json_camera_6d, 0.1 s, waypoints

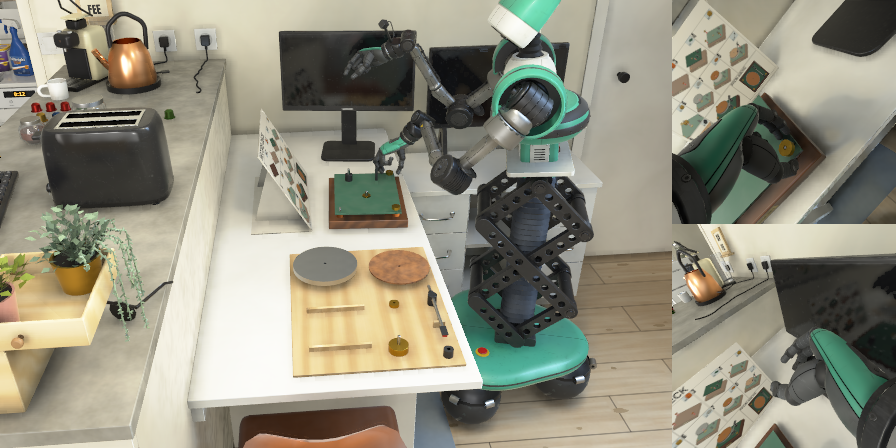R 49 -513 2228, -67 74 0, -47 -43 77, 20, tips 14 23 124, 15 71 126, 7 44 74, -10 40 66, -22 39 59. L 189 -189 2279, 0 88 48, 97 13 -23, 40, tips 15 -19 124, 23 -74 125, 6 -74 125, -10 -40 66, -22 -40 59. Base. Camera 1034, -2 -87 -49
{"right": {"position": [0.049, -0.513, 2.228], "rotation": [-0.572, -0.511, -0.641, -0.474, -0.432, 0.767], "gripper": 0.020, "thumb": [0.014, 0.023, 0.124], "index": [0.015, 0.071, 0.126], "middle": [0.007, 0.044, 0.074], "ring": [-0.010, 0.040, 0.066], "little": [-0.022, 0.039, 0.059]}, "left": {"position": [0.189, -0.189, 2.279], "rotation": [0.262, -0.462, 0.847, 0.965, 0.129, -0.228], "gripper": 0.040, "thumb": [0.015, -0.019, 0.124], "index": [0.023, -0.074, 0.125], "middle": [0.006, -0.074, 0.125], "ring": [-0.010, -0.040, 0.066], "little": [-0.022, -0.040, 0.059]}, "base": [0.000, 0.000, 0.000]}

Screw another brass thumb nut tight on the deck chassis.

{"right": {"position": [0.049, -0.513, 2.228], "rotation": [-0.567, -0.519, -0.639, -0.472, -0.431, 0.769], "gripper": 0.019, "thumb": [0.015, 0.023, 0.124], "index": [0.015, 0.070, 0.126], "middle": [0.007, 0.044, 0.074], "ring": [-0.010, 0.040, 0.065], "little": [-0.021, 0.039, 0.059]}, "left": {"position": [0.188, -0.189, 2.279], "rotation": [0.272, -0.467, 0.842, 0.962, 0.131, -0.238], "gripper": 0.020, "thumb": [0.015, -0.030, 0.124], "index": [0.023, -0.063, 0.125], "middle": [0.006, -0.062, 0.125], "ring": [-0.010, -0.040, 0.066], "little": [-0.022, -0.040, 0.059]}, "base": [0.000, 0.000, 0.000]}
